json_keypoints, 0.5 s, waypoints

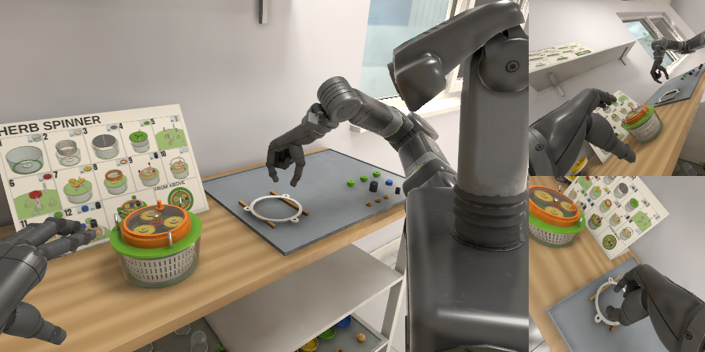R 381 -324 138, 0 0 -100, 99 -15 0, 18, tips 15 23 124, 15 68 125, 6 43 73, -10 40 66, -21 39 59. L 503 157 181, 15 -75 -64, -12 63 -77, 96, tips 15 12 123, 21 -106 124, 4 -106 125, -13 -107 122, -28 -104 102. Base. Camera 182 385 467, 30 -86 -40, -94 -34 2
{"right": {"points": [380.5, -324.5, 257.5, 362.4, -321.1, 137.5, 399.5, -326.8, 137.6], "thumb": [15.1, 23.1, 124.3], "index": [15.5, 67.9, 125.1], "middle": [6.0, 43.4, 73.5], "ring": [-10.0, 40.0, 65.8], "little": [-21.4, 39.3, 59.4]}, "left": {"points": [485.7, 247.4, 258.2, 496.3, 193.9, 136.6, 510.0, 120.5, 225.4], "thumb": [15.1, 12.0, 123.1], "index": [21.1, -105.7, 124.2], "middle": [4.0, -106.2, 125.3], "ring": [-12.5, -106.9, 121.5], "little": [-28.1, -104.4, 102.2]}, "base": [0.0, 0.0, 0.000]}

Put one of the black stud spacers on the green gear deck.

{"right": {"points": [255.2, -474.8, 227.1, 235.2, -471.6, 107.1, 274.9, -477.7, 107.0], "thumb": [15.0, 22.6, 124.5], "index": [15.4, 71.8, 125.7], "middle": [5.9, 44.3, 74.1], "ring": [-10.0, 40.1, 65.5], "little": [-20.7, 39.3, 59.5]}, "left": {"points": [485.0, 247.1, 258.5, 495.7, 193.4, 136.9, 509.4, 120.2, 225.8]}, "base": [0.1, 0.0, 0.000]}
